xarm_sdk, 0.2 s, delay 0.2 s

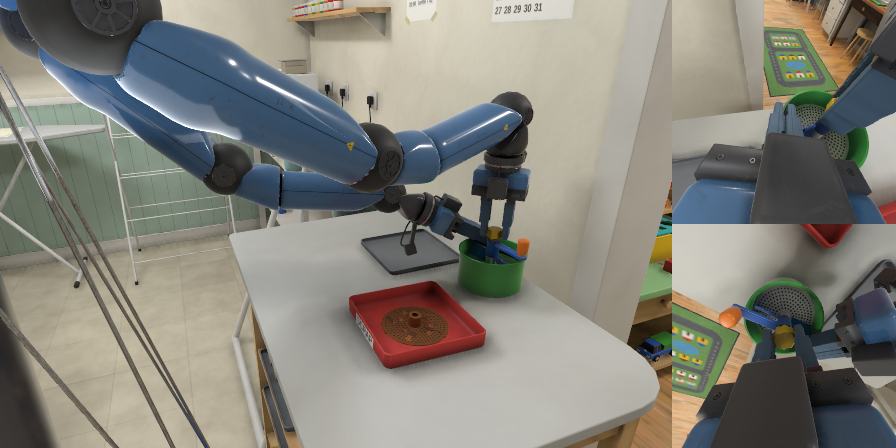R 711 -228 119, 0 0 -100, -44 90 0, 30. L 745 -178 83, 74 -52 -42, -58 -82 0, 5. Base. Camera -9 -698 476, 54 75 -39, 81 -59 -2
right.set_servo_cartesian([710.9, -228.4, 118.9, -179.9, 0.1, -154.0])
right.set_gripper_position(269)
left.set_servo_cartesian([744.9, -177.8, 82.8, -179.8, -64.9, -35.4])
left.set_gripper_position(47)
base.move(0.0, 0.0, 0.0)

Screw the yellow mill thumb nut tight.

right.set_servo_cartesian([710.3, -228.2, 118.4, -179.8, 0.1, -164.3])
right.set_gripper_position(378)
left.set_servo_cartesian([745.5, -178.3, 82.2, -179.4, -64.9, -35.7])
left.set_gripper_position(0)
base.move(0.1, -0.2, 0.0)
